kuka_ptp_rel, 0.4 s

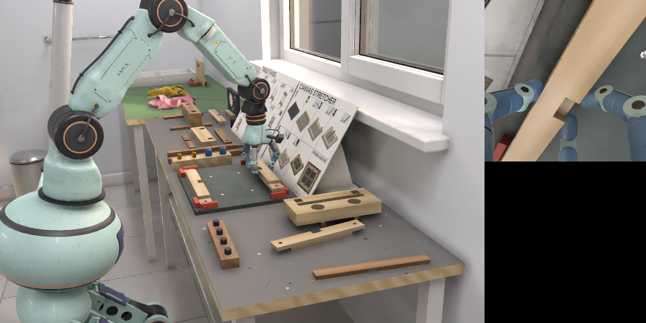R joints -13 27 101 -4 39 -164, 473 113 44, 4 1 -100, -100 1 -4, 34, tips 0 -32 146, 16 14 144, -16 14 143. Torso joints 190. Base. Camera 44 -1341 585, 24 92 -32, 96 -26 -5

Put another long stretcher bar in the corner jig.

PTP_REL {A1 -0.11, A2 1.20, A3 0.50, A4 -0.69, A5 -2.04, A6 0.71}
GRIP(19.1)
